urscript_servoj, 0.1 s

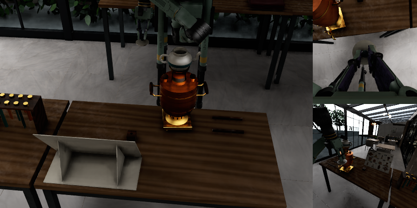R joints -19 115 41 127 -124 -115 65, 417 -208 369, 32 -5 -95, -13 -99 1, 16. Torso joints 617. Base. Camera 2015 36 1243, -76 -8 -64, -10 99 0
servoj([-0.3320, 2.0094, 0.7080, 2.2251, -2.1693, -2.0113, 1.1393])
rq_move(222)
set_torso([0.617])
set_base([0.000, 0.000, 0.0000])

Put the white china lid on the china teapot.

servoj([-0.5184, 1.9930, 0.5730, 2.2616, -2.2681, -2.0156, 1.2797])
rq_move(237)
set_torso([0.618])
